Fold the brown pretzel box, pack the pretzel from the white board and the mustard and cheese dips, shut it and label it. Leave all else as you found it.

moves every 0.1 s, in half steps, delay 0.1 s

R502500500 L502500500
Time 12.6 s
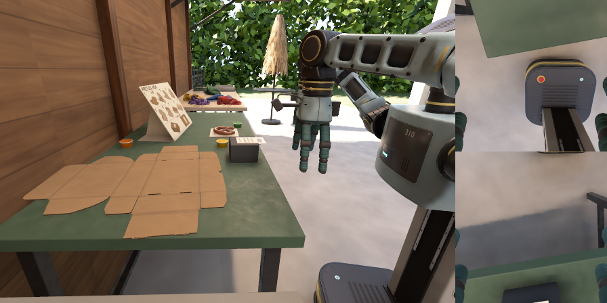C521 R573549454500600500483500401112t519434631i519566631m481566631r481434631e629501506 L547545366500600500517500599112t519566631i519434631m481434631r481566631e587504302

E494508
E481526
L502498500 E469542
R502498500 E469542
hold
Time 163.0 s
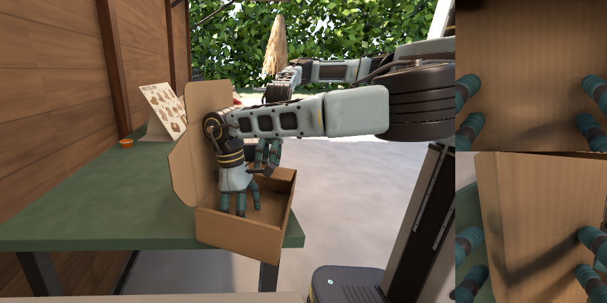C521 R529565390483589457466454418076t518454631i519546631m481547631r481454631e573501479 L511580356523597490462500407081t519549632i519451631m481451631r481549631e562510322

Rt500504497i500495495m500497499r500505495 Lm500502501
R498506500504500498500t500505493i500495494r500506493
R498510502508500497500t500506491i500493491m500496498r500507491
R498514502512500495500t500505491i500494491m500494495r500506491
R498520502516500493500t500506492i500494492m500492491r500506492e490492477
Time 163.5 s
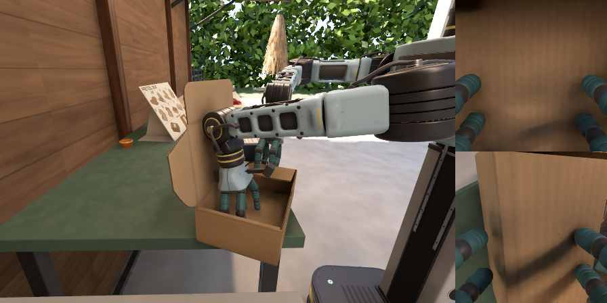C521 R529566390483590459466456417065t518460625i519541626m481547630r481460625e573500479 L511580356523597490462500407081t519549632i519451631m481451631r481549631e562510322

R500524502519500491500t500507493i500494493m500492491r500506493
R500528504521500491500t500507494i500494494m500493492r500506494
R500530506523500490500i500493494m500492493r500499500
R503534508525500490500t500498502i500493495m500491494
R503536510525500490500t500503500i500495499m500494500r500505499
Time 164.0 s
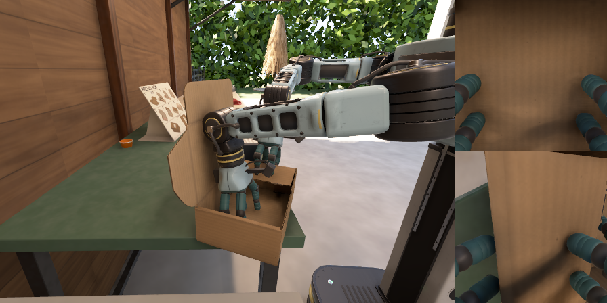C521 R529570392488595471464469412047t518469614i519532616m481537619r481467616e570499471 L511580356523597490462500407081t519549632i519451631m481451631r481549631e562510322

R505536510525500490500t500504499i500495500m500495501r500509497 Lr500499501
R503532510523500490500i500496500
R503530508522500493500r500505498 Lm500503502
R502526506518500493500t500502498i500496498m500497499r500503498
R500524504514500495500r500502498
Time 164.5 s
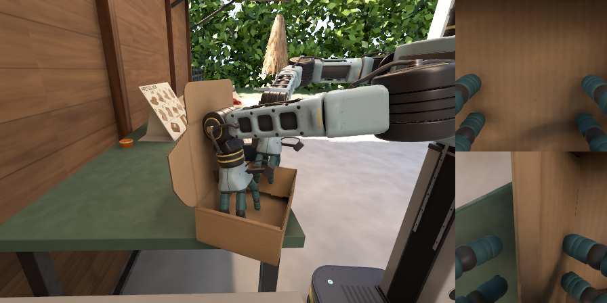C521 R530576394494599485463484409040t519473614i519529615m481532619r481474614e569500465 L511580356523597490462500407081t519549632i519451631m481451631r481548631e562510322

R500522502512500495500t500502498i500496498r500502498 Lr500499500
R500520504510500495500t500502498i500495498m500497498r500503498 Lm500503501
R502518504510500495500t500503498i500494497m500495497r500504497
R502514506510500497500t500503498i500493496m500494496r500504497
R500512506510500497500t500504497i500493495m500491493r500505496 Lm500504501
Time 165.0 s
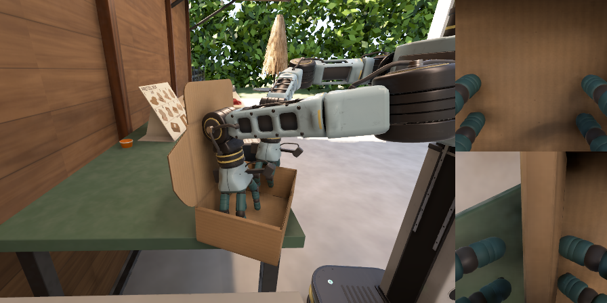C521 R530580395498600493462493408034t519476611i519525612m481528617r481477612e568502461 L511580356523597491462500407081t519549632i519451631m481451631r481548631e562510322

R500512506508500497500t500504497i500492495m500491493r500505496
R503512508t500503497m500491493
R503508510498500502500i500492497r500503498
R503506510492500505500t500501499i500492497m500492495r500502498 Lr500501502
R503504510486500507500t500501499m500491495r500502498e504494534 Lm500506502
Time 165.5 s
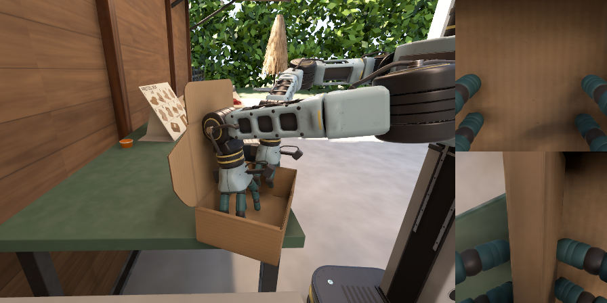C521 R530581394499600497462496407026t519480607i519522608m481524612r481483607e568502459 L511580356523597491462500407081t519549632i519451631m481449631r481547630e562510322

R501502508484500507500t500502499i500491497r500502499
R501500508482498507500i500491496m500490495r500502499 Lm500507502
R500498506482498507500t500502499i500490496r500502500 Lr500502501
R500496506484498507500t500502499i500489495m500489494r500502499 Lm500508501r500503501
R500496506488500505500m500489494r500502499
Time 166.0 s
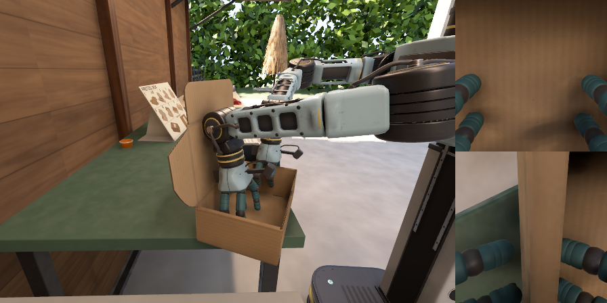C521 R530581394495599488463487408024t519482607i519522609m481522611r481486605e568502464 L511580356523597490462500407081t519549632i519451631m481450631r481547631e562509322

Rt500502499i500489494m500489494r500502499 Lm500508501
Rt500502498m500490493r500503498 Lm500508501r500503501
Rt500502498i500489493m500490493
Rt500510495i500483489m500486488r500510495
Rm500486488r500510495
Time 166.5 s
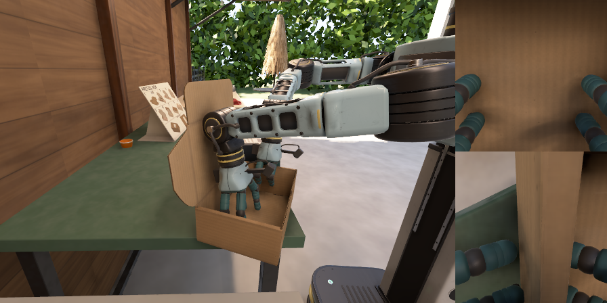C521 R530581394493598483463482409019t519484607i519518609m481518610r481488604e569502466 L511580356523597490462499407081t519549632i519451631m481451631r481548631e562509322

Rt500509495i500484488m500486488 Lm500508502
Rt500506496i500486490m500488491r500510495
Rt500506496i500486490m500489492r500510494
R498502502508498497500t500504498i500489493m500491495r500508496
R498510500518498493500t500502500i500491495m500494497r500505498 Lm500508501r500502500
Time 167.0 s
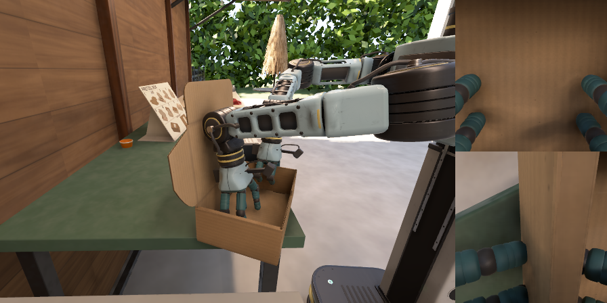C521 R530581395493598484463482409004t519492605i519512607m481512606r481492604e569502466 L511580356523597490462500407081t519549632i519451631m481451631r481549632e562509322

R498516498525500488500t500501500i500493495m500496497r500504499
R498522496529500488500t500500501i500494497m500497498r500502500 Lr500502500
R496530496t500500501i500495498m500498499
R496536496514498495500t500500501i500496499m500499500r500501501
R498536496i500497500m500500501 Lm500506502
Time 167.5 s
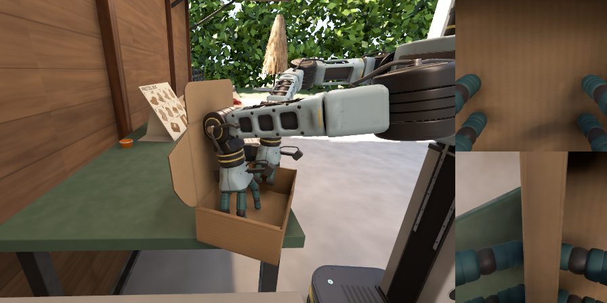C521 R530582395499600498462497408005t519490606i519511606m481512605r481491605e568503458 L511580357523597491463500407081t519549632i519451631m481453631r481550631e561510323

R498530496i500498500 Lr500500501
R498528496r500501501 Lr500499501
R498530496t500500501
R498532496 Lm500505502
hold
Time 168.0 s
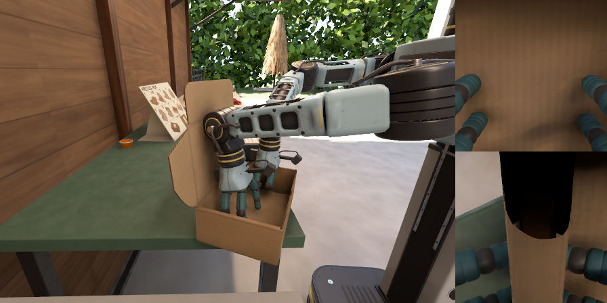C521 R530585395499600499462499407005t519490607i519511606m481512606r481490606e568504456 L511580357523597491463500407081t519549632i519451631m481453631r481550631e562510323

Rt500501500m500500501 Lr500498501
Lm500504501
Lr500497500
Ri500499500
Lm500503501
Lr500497501
R500530496t500502498i500497498m500498498r500504498 L503518492496500496500t500501499i500499500m500502501r500498501
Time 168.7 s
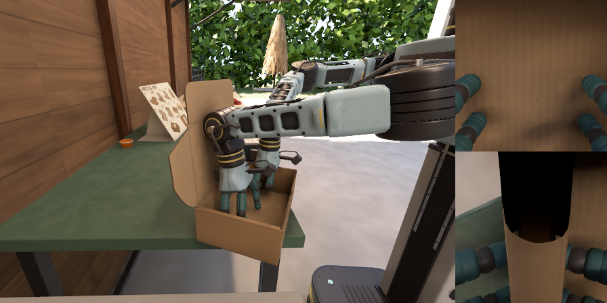C521 R530585395499600499462499407006t519489608i519511607m481512607r481489607e568505456 L511580356523597491463501407081t519549632i519451631m481452631r481550631e562510323

R498524496t500506495i500491494m500492494r500509494 L507490491500500506500
R498516498t500510492i500485488m500487489r500515488 L513454491505500518500t500501500m500501501
R498510498t500510492i500485487m500487489r500515487 L520416493510500527500i500499500
R500504498i500486488 L522388493512500531500m500498500r500501500
L525374488512500527500m500497499e534440410
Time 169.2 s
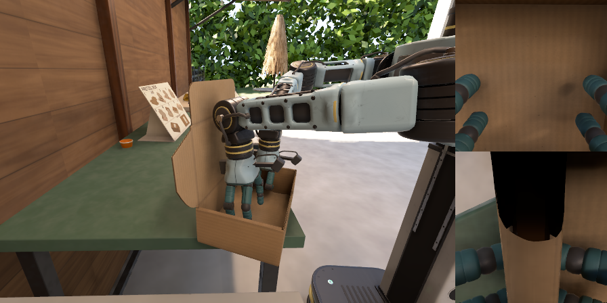C521 R530585395499600500462499407003t519490607i519510606m481510606r481491606e568504456 L513573355513599494463499407083t519550631i519451631m481453632r481548631e564507313

R498504504502498498500 L531370484509500521500e537438423
R484504529502490498500e503498512 L555370478507494514500
R466504560502482500500e502496524 L582378472505488508500
R454504585500476500500 L610388471502480504500
R448504598500472500500 L632398471500474500500
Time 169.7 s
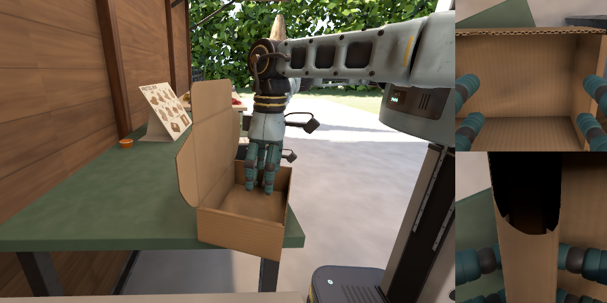C521 R527585399499600500468500405003t519491607i519510606m481510606r481491606e568504458 L522549351499600500466500406083t519550631i519450631m481450631r481549631e572495296

R445504600500472500500 L644404470500470498500
R444504596502472500500 L650408470500468496500
R452504583502476500500 L652410468500468496500
R462504567502480500500 L646414468498470496500
R477504546 L607438477498478496500
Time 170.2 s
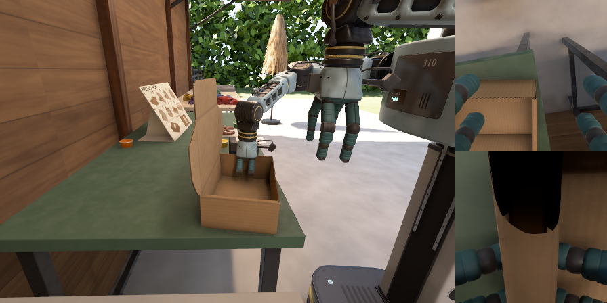C521 R516585417500600500486500401003t519491607i519510606m481510606r481491606e569504466 L550530346498600501486501401083t519550631i519450631m481450631r481549631e586490281

R488504527 L563466488
hold
L510496499
hold
hold
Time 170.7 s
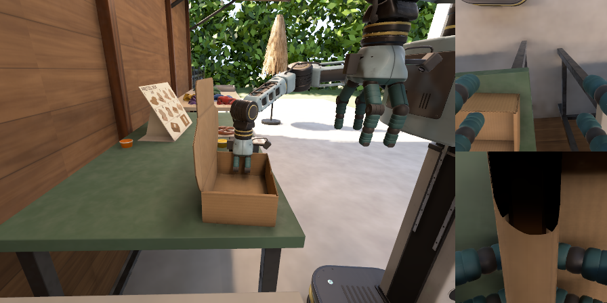C521 R514585421500600500490500401003t519491607i519510606m481510606r481491606e570505468 L560524343499600500493500400083t519550631i519450631m481450631r481549631e592488277

hold
hold
hold
L502498502
hold
hold
R502500502500500500500
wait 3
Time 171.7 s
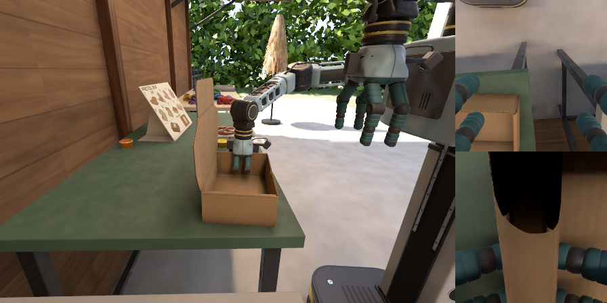C521 R514585421500600500490500401003t519491607i519510606m481510606r481491606e570505468 L560524343500600500493500400083t519550631i519450631m481450631r481549631e592488277

R502498502
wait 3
Rt500506495i500489491m500491492r500510492
Rt500502499i500497498m500497498r500503498
Rt500499500i500501500m500501500r500499500
Rt500497500i500503500m500503500r500497500
Rt500494500i500505500m500505500r500494500
Rt500483503i500516503m500516504r500482503
Rt500473515i500530518m500530520r500470518 L502500502
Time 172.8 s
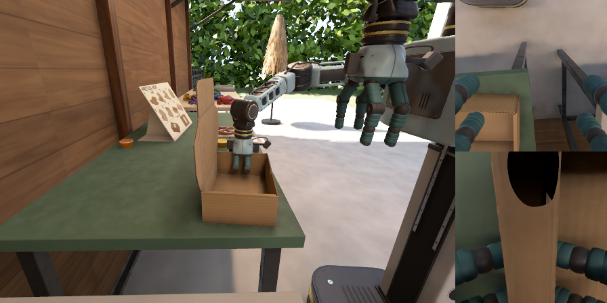C521 R514584421499600500490500401010t519487607i519513607m481514607r481488607e570505469 L560524343500600500493500400083t519550631i519450631m481450631r481549631e592488277

Rt500468522i500530522m500531523r500470522
Rt500478518i500521518m500522518r500474519
Ri500518511m500515510
Rt500496503i500517506m500518506
Ri500517504m500518503
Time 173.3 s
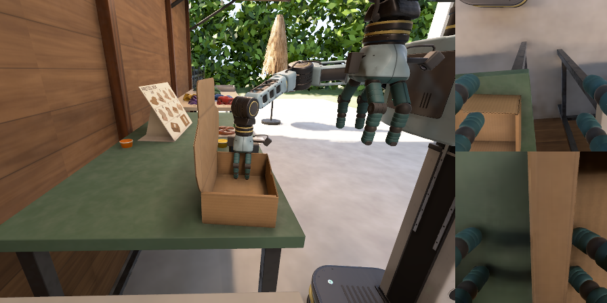C521 R514582421499600498490498401072t519452630i519540629m481541630r481452630e570504470 L561523344500600500493500400083t519550631i519450631m481450631r481549631e592488277

Rt500498501i500517502m500516502
Ri500514500m500512500
Ri500511500
Rt500502500i500503500m500504499r500504500
R502514500t500508500i500490501m500492501r500511501
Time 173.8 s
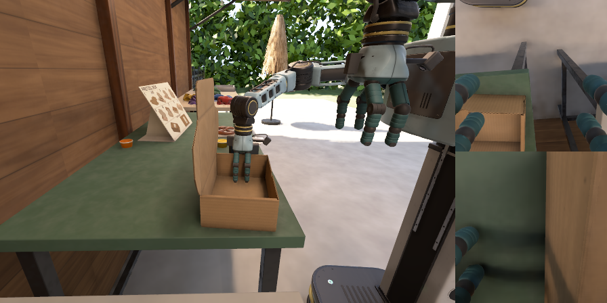C521 R514582421500600498490498401090t519450631i519556632m481558632r481449631e570504469 L561524344500600500493500400083t519550631i519450631m481450631r481549631e592488277

R502482502i500487501m500490502
R500446502t500507501i500486501m500490502
R500408504504500500500i500485500m500488501r500507500
R506384504t500493500i500501499m500497498r500492499
R521376509e510438525
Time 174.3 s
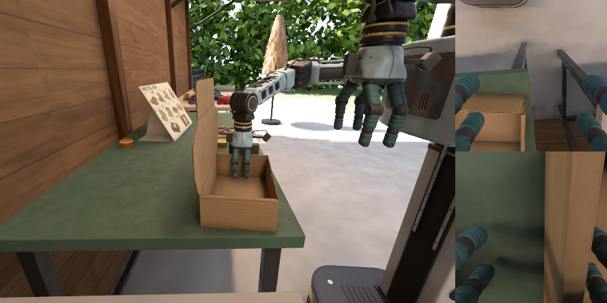C521 R513576421500600499490499401072t519457631i519546632m481550633r481459632e570501470 L560524343500600500494500400083t519550631i519450631m481450631r481549631e592488277

R537378518e517436539
R567390538500498498500e533436568
R594402554
R615412566
R625416570500498498500
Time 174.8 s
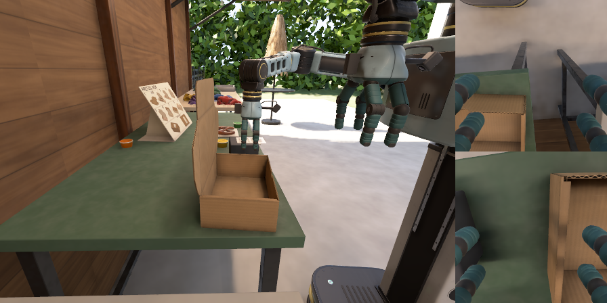C521 R522553425499600500490500400083t519450631i519549631m481550631r481450631e575489481 L560524343500600500493500400083t519550631i519450631m481450631r481549631e592488277

R629418571502496498500
R631418571e588474592
R629418571e596476586
R629418571502498496500e599484577
R629420569e603494571
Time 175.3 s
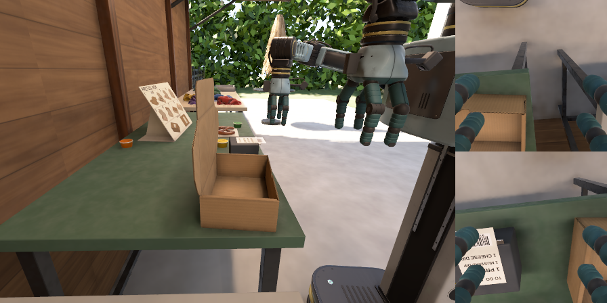C521 R548535440498600500492500400084t519450631i519550631m481550631r481450631e596481505 L560524344500600500493500400083t519550631i519450631m481450631r481549631e592488277

R621424564500496496500e598502560
R587448546
R550470527502498496500
hold
R508496503
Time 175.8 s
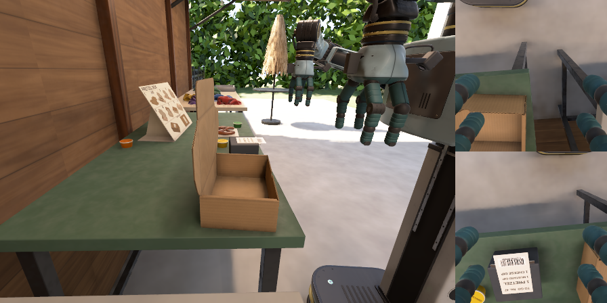C521 R566524450498600499494499400084t519450631i519550631m481550631r481450631e609482513 L561524344500600500493500400083t519550631i519450631m481450631r481549631e592488277

hold
hold
Lr500501500
Lt500503500i500497500m500497500r500504500
Lt500508501i500491501m500492501r500509501
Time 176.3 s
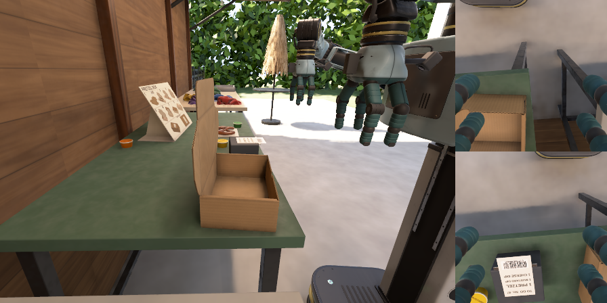C521 R567524451500600500494500400084t519450631i519550631m481550631r481450631e609482513 L560524344500600500493500400083t519550631i519450631m481450631r481549631e592488277

Lt500513500i500486500m500487500r500514500
Lt500513500i500486500m500486500r500513500
Lt500509499r500509499
hold
hold
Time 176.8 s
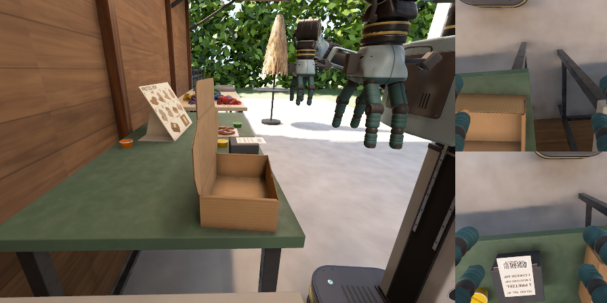C521 R567524451500600500494500400084t519450631i519550631m481550631r481450631e609482513 L560524344500600500493500400112t519565632i519435632m481436631r481564632e592488277

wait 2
Rt500497501i500503501m500503501r500497501
Rt500492501i500509501m500508501r500492501
Rt500487500i500513500m500513500r500487500
Rt500487499i500513499m500514499r500487499
Ri500509499m500510499r500490499
Rr500495500
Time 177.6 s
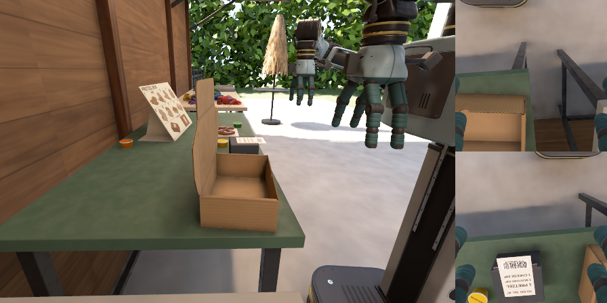C521 R567524451500600500494500400111t519436631i519563631m481563631r481438631e609482513 L560524344500600500493500400112t519566631i519434631m481434631r481565631e592488277

hold
hold
hold
B504496504
B510489509
B516481515
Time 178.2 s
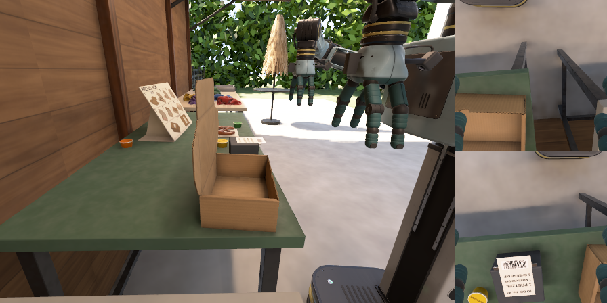C521 R566524451500600501494501400112t519434631i519566631m481566631r481434631e608482513 L560524344500600500494500400112t519566631i519434631m481434631r481565631e592488277

B522473521
B528467527
B533462531
R500500500 B537457535
B540454539
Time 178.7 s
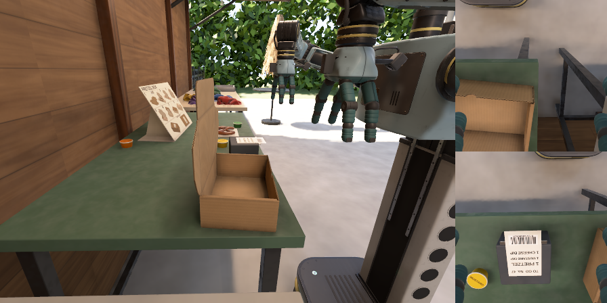C521 R547524460500600500504500400112t519434631i519566631m481566631r481434631e578482528 L551524353500600500504500400112t519566631i519434631m481434631r481565631e589488292

B543451541
B545449542
B546448543
B545449543
B543451541
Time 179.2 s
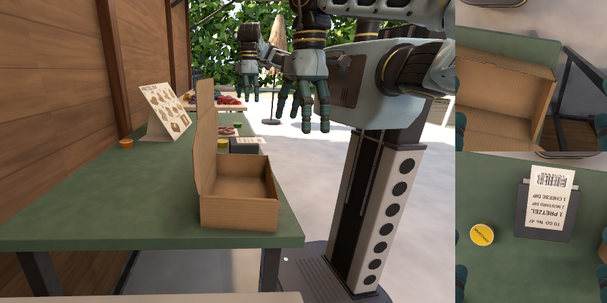C521 R517524470500600500518500402112t519434631i519566631m481566631r481434631e543482541 L537524365500600500518500402112t519566631i519434631m481434631r481565631e584488308

B541454539
B538457536
B533461532
B528467527
B523474522
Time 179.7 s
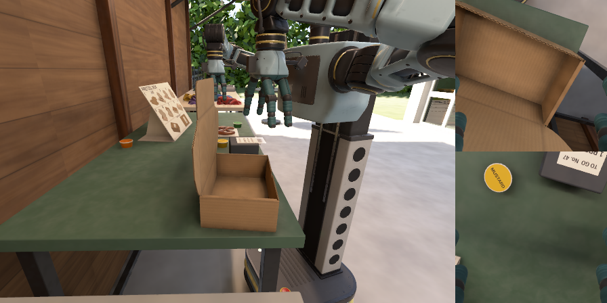C521 R486524476500600500532500405112t519434631i519566631m481566631r481434631e502482549 L521524374500600500532500405112t519566631i519434631m481434631r481565631e576488324

B517480516
B510487510
hold
hold
hold
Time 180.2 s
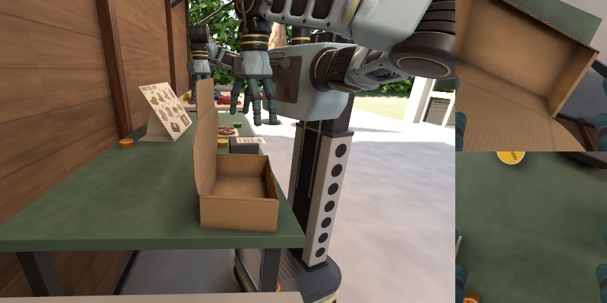C521 R475524477500600500537500407112t519434631i519566631m481566631r481434631e487482551 L515524377500600500537500407112t519566631i519434631m481434631r481565631e572488330

hold
hold
hold
hold
hold
